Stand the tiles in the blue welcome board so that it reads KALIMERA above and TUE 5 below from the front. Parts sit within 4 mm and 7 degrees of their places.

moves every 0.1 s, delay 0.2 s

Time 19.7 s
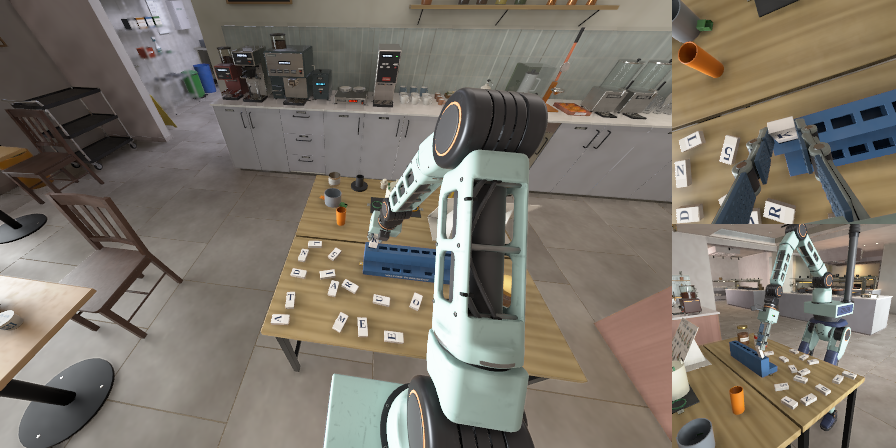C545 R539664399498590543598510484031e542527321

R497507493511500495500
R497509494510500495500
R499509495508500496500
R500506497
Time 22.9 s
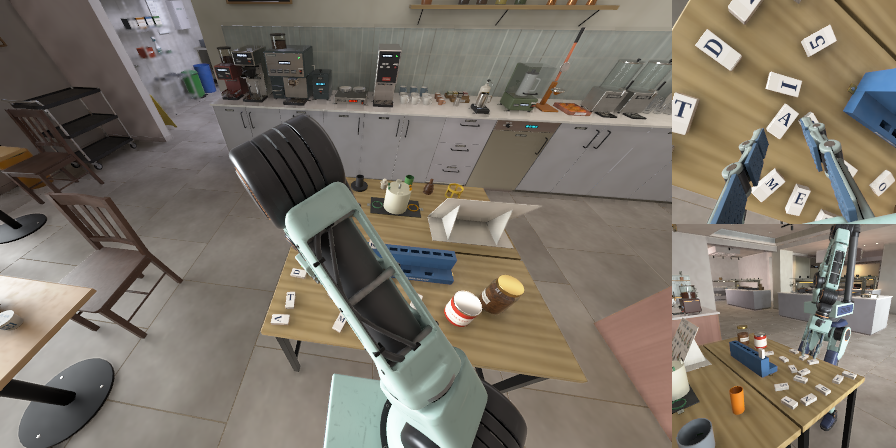C545 R487673363520596519573473563047e485531304

R469510481490486491500
R469510481490487491500
R469510481489487491500
R469510481489487492500
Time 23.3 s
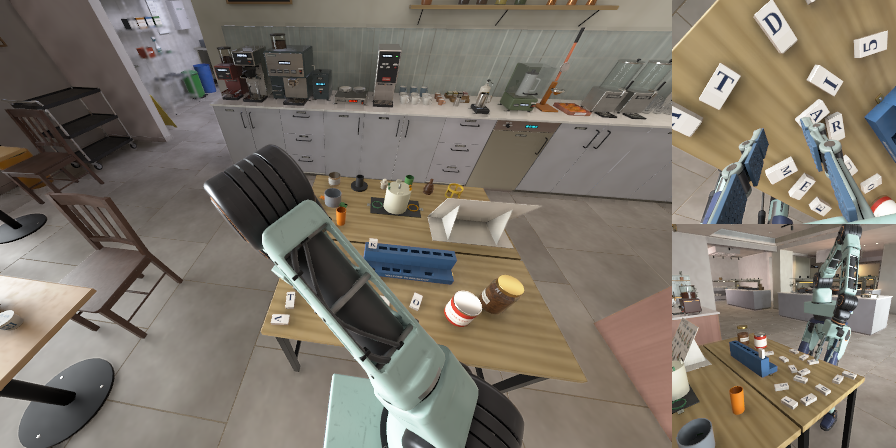C545 R474678354531595510554475580047e477538303

R469510481490486492500
R469510481490486491500
R469510481490486491500
R469510481490486491500
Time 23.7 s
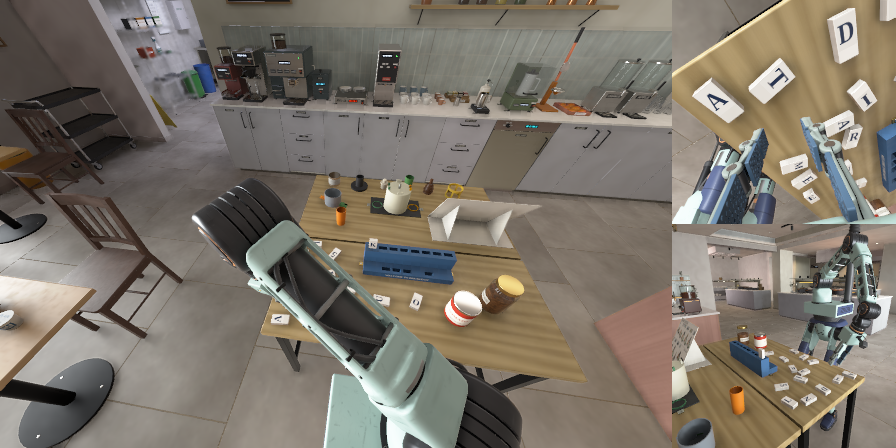C545 R460682346542591502533483593047e469549303

R470509482490487492500
R475508485492489493500
R481507488494491494500
R486505491496494497500
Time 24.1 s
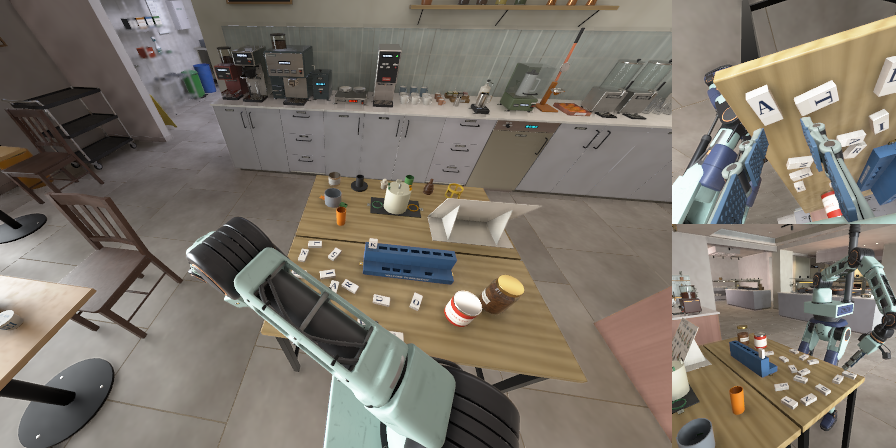C545 R446686338554584498512495599047e461565302

R492503496498497498500
R497501499499499499500
hold
hold
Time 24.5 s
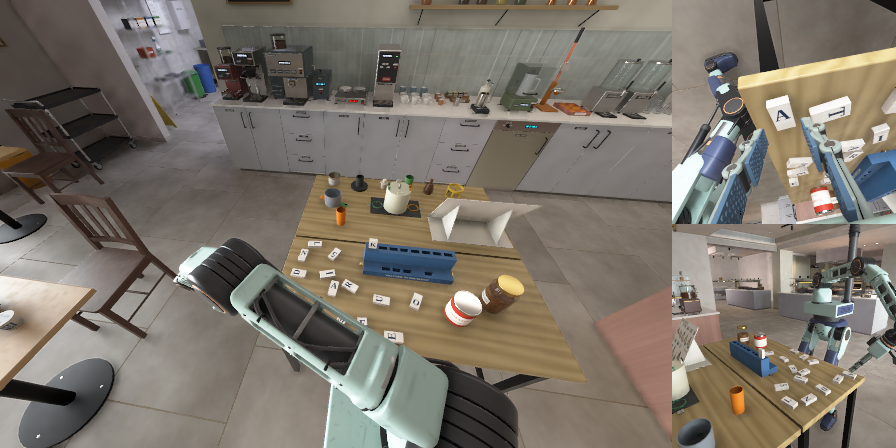C545 R441688335559581498504500600047e457574300

R499510501
R498520502500500501494
R499521501
R499516501500500500494
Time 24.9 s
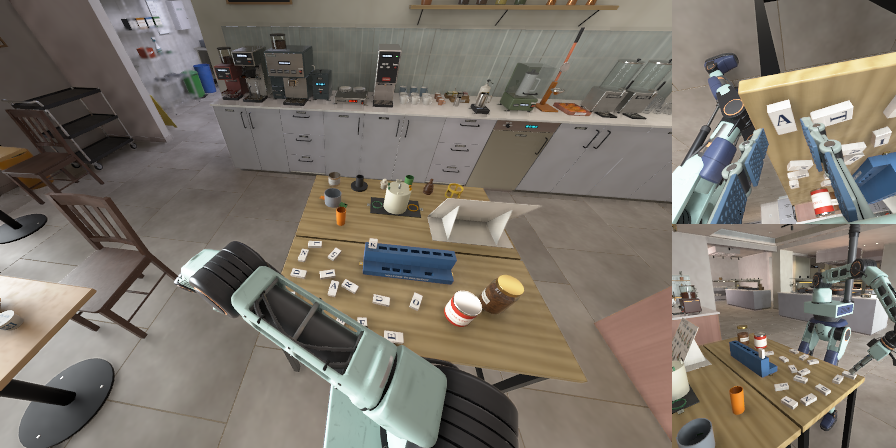C545 R441691335558581498504500600047e457576301

R500510500
R500504500
R500500500500500501500
R500500500500500501486
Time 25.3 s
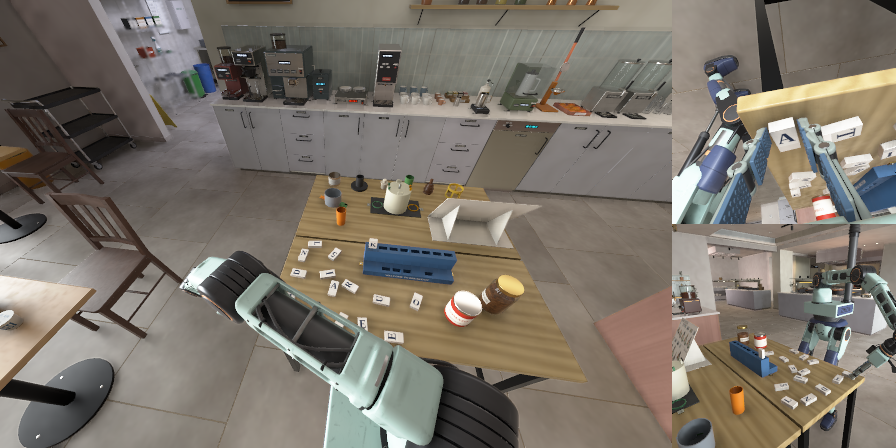C545 R441697335559581498504500600039e456583301

hold
hold
hold
hold
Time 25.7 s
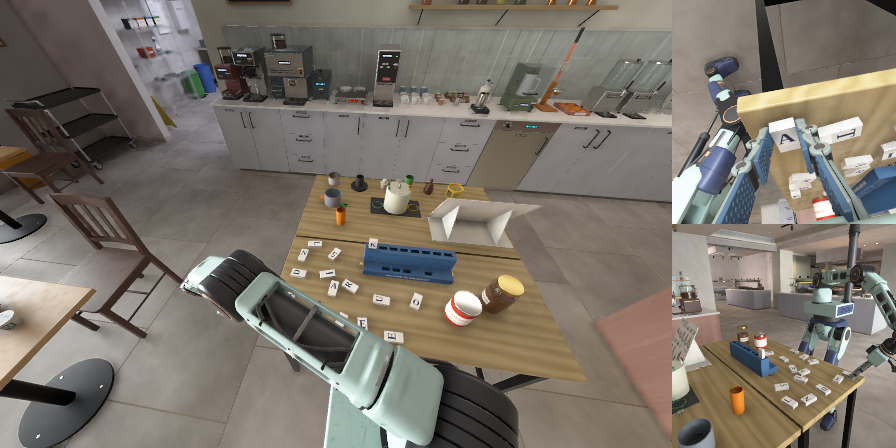C545 R441697336558582498504500600031e456583301

hold
R500500500500500500490
hold
hold
hold
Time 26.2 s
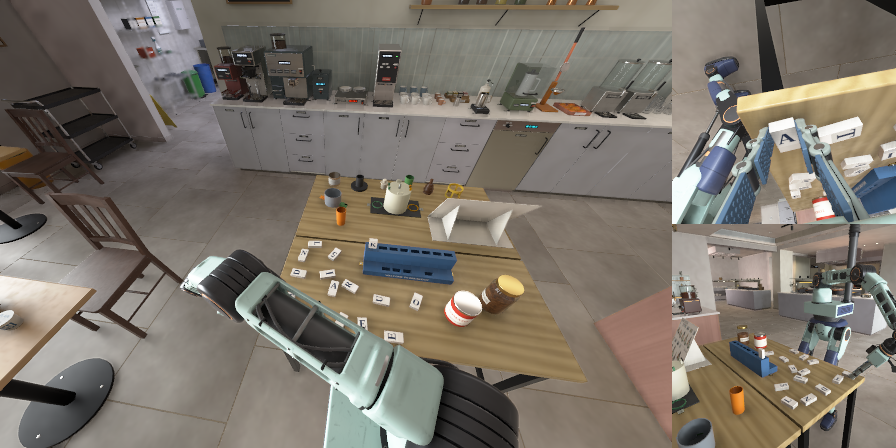C545 R441697336558582498504500600031e456583301

hold
R500490500
R501481501500501500500
R510480506503504503500
R520485511506508505500
